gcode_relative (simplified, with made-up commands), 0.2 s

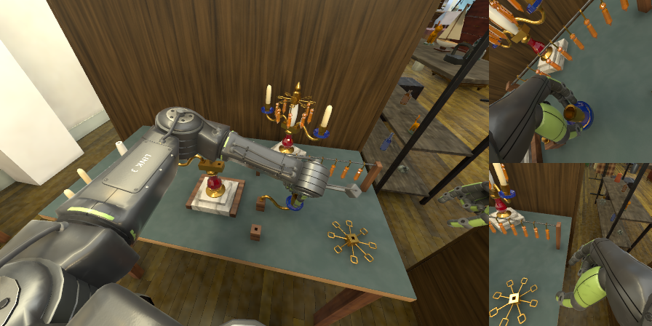R 519 -303 201, 0 50 -87, 100 0 0, 34, tips 15 13 124, 16 80 126, 6 43 74, -10 40 66, -21 39 59. L 506 30 87, -1 6 -100, -98 -18 0, 33, tips 15 -23 124, 24 -71 125, 6 -71 125, -10 -40 62, -21 -39 57. Base. Head 24 42. Camera 99 32 573, 68 30 -67, 41 -91 0

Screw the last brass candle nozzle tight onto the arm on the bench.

T1 G91 G1 X0.0 Y0.0 Z0.0 A0.0 B0.0 C0.0 S33.9
T2 G91 G1 X0.9 Y-0.5 Z0.0 A-0.1 B-1.6 C23.5 S32.7
T2 M100 (ring) 0.1 -0.3 1.8
T2 M100 (little) -0.2 0.2 1.1
